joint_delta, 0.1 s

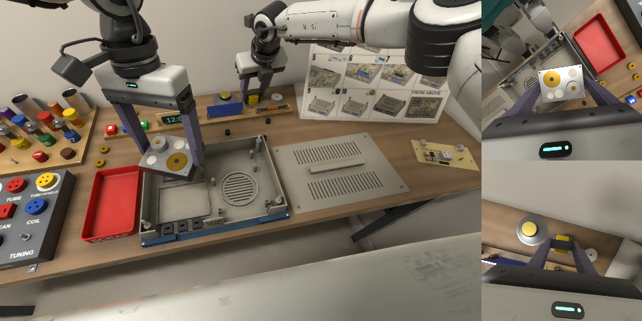R joints 97 13 -122 51 -74 54 -152, 697 -148 30, 34 5 -94, 14 -99 0, 54. L joints 127 17 -127 96 -46 71 30, 412 83 133, -17 -1 -99, 44 90 -8, 109. Torso joints 326. Base. Head -10 55. Camera 141 -12 464, 56 -10 -82, -17 -99 0

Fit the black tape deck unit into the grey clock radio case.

R500500500500500500500490 L515499490520525497590490
